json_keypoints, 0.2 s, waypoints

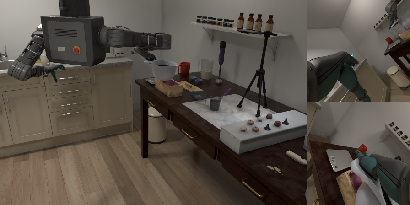R 631 -238 1034, 9 -24 -97, 97 -20 14, 0, tips 64 99 75, 22 49 64, 5 48 66, -12 51 87. L 254 368 1000, 64 -6 -77, -75 18 -64, 96, tips 15 12 123, 21 -106 124, 4 -106 125, -13 -107 122. Base. Camera -1321 -977 1576, 87 32 -38, 35 -94 1
{"right": {"points": [620.0, -208.9, 1150.3, 620.9, -236.2, 1033.0, 640.3, -240.2, 1035.8], "thumb": [63.9, 99.1, 74.9], "index": [22.3, 48.5, 64.2], "middle": [4.9, 48.0, 65.9], "ring": [-11.9, 51.4, 87.4]}, "left": {"points": [176.9, 375.3, 1092.0, 210.2, 378.2, 962.9, 297.1, 357.6, 1037.0], "thumb": [15.0, 12.0, 123.1], "index": [21.1, -105.7, 124.2], "middle": [4.0, -106.2, 125.3], "ring": [-12.6, -106.9, 121.5]}, "base": [0.0, 0.0, 0.000]}

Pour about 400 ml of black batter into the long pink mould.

{"right": {"points": [678.7, -136.2, 1150.0, 678.4, -168.9, 1034.1, 697.8, -172.8, 1036.9], "thumb": [64.5, 95.4, 80.1], "index": [22.4, 48.8, 61.7], "middle": [4.9, 49.7, 62.7], "ring": [-11.9, 50.4, 81.4]}, "left": {"points": [177.8, 374.9, 1092.2, 211.1, 377.5, 963.1, 297.9, 357.0, 1037.3]}, "base": [0.0, -0.1, 0.000]}
